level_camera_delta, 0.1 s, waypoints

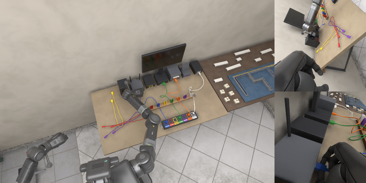R -41 1444 785, -6 92 38, 97 -5 25, 1, tips 15 38 105, 18 63 108, 6 45 62, -10 43 56, -22 41 51. L -554 1237 310, -14 90 42, -85 11 -52, 12, tips 15 -28 124, 15 -66 126, 6 -43 74, -10 -40 66, -22 -39 60. Base. Camera 1461, -3 88 48, 100 4 0

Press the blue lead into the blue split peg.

R496500504498504500499t505520486i505479487m500500500r500500500l501499501 L500500501500500501501t500500500i500500499m500500500r500500500l500500500 B500500500
